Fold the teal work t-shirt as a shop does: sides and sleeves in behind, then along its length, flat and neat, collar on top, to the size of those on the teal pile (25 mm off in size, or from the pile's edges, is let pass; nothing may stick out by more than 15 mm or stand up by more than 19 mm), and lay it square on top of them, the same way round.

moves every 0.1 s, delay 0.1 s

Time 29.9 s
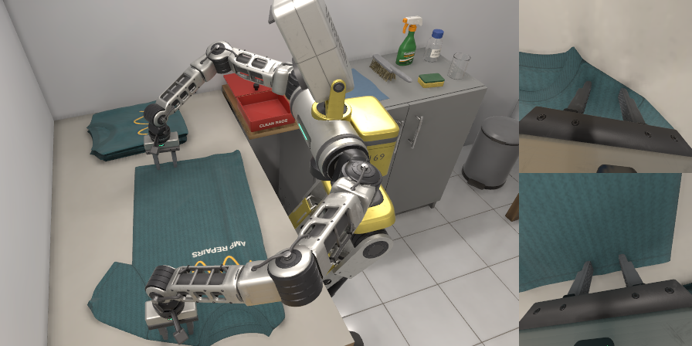C543 R418743518500600500402500480046e469662562 L450743366500600500402500480050e516662353

R500501500500500500503
hold
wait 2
R501501501 L501501500
R502501501500500500495 L502501500500500500494
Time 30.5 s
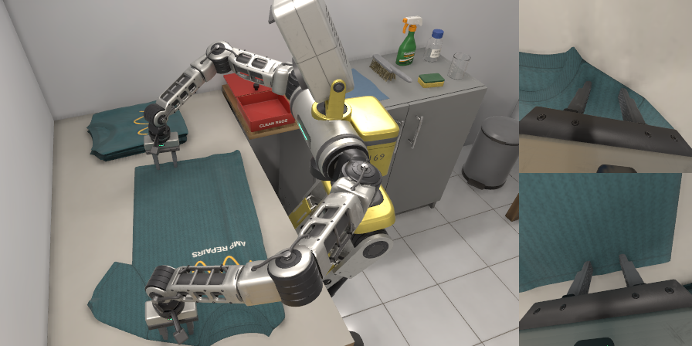C543 R418743518500600500402500480049e469662562 L450744366500600500402500480050e516662352

R503501501 L503501500
R503501501500500500495 L503501500500500500490
R503501501 L503501501
R503501501500500500496 L503501501500500499490
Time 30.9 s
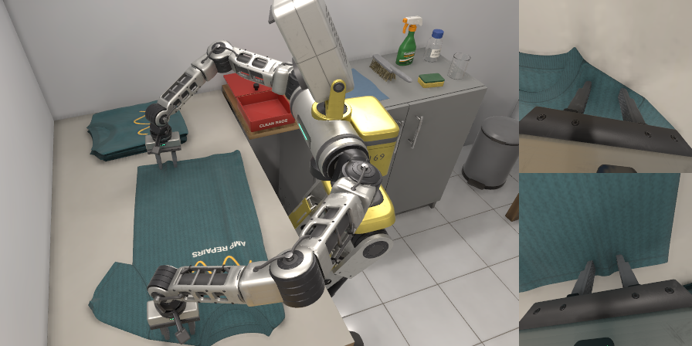C543 R420743518500600500402500480039e470661563 L451744366500600500402500480040e517662352

R503501501 L503501500500500500495
R502501500500500499495 L503501500500500500490
R503501500 L503501500
R502501501500500500496 L502501500500500500497
